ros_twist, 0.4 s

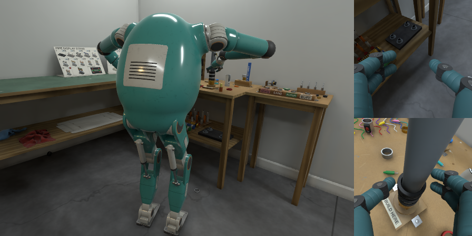R 628 -151 917, 75 41 -52, 58 -79 20, 54, tips 0 -36 146, 12 34 146, -12 35 147. L 421 161 707, 35 -76 -55, -93 -30 -19, 50, tips 0 34 145, 12 -33 146, -12 -33 147. Base. Camera -993 -399 1074, 90 29 -32, 32 -95 3

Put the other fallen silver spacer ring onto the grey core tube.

right_twist: {linear: {x: -0.100, y: -0.060, z: 0.035}, angular: {x: 0.00, y: 0.00, z: 0.00}}
right_gripper: {position: 0.054}
right_thumb: {thumb_x: 0.000, thumb_y: 0.000, thumb_z: 0.000}
right_index: {index_x: 0.000, index_y: 0.000, index_z: 0.000}
right_middle: {middle_x: 0.000, middle_y: 0.000, middle_z: 0.000}
left_twist: {linear: {x: 0.000, y: 0.000, z: 0.000}, angular: {x: 0.00, y: 0.00, z: 0.00}}
left_gripper: {position: 0.050}
left_thumb: {thumb_x: 0.000, thumb_y: 0.000, thumb_z: 0.000}
left_index: {index_x: 0.000, index_y: 0.000, index_z: 0.000}
left_middle: {middle_x: 0.000, middle_y: 0.000, middle_z: 0.000}
cmd_vel: {linear: {x: 0.000, y: 0.000}, angular: {z: 0.000}}
